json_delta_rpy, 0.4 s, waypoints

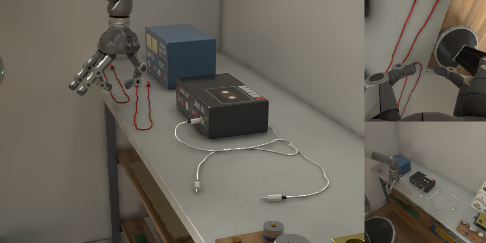R 488 66 54, -6 -3 -100, -91 -42 6, 40, tips 0 -33 158, 30 125 156, 0 30 160, -30 124 157. Base. Camera 476 -1600 571, 11 93 -35, 99 -12 -1

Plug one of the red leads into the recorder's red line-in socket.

{"arm": {"position": {"x": 25.8, "y": 70.4, "z": -1.6}, "rotation": {"roll": -4.6, "pitch": -4.1, "yaw": 42.6}, "thumb": {"thumb_x": 0.0, "thumb_y": 0.3, "thumb_z": 0.9}, "index": {"index_x": 0.0, "index_y": 0.1, "index_z": -0.1}, "middle": {"middle_x": 0.0, "middle_y": 0.1, "middle_z": -0.1}, "ring": {"ring_x": 0.0, "ring_y": 0.3, "ring_z": -0.3}}}
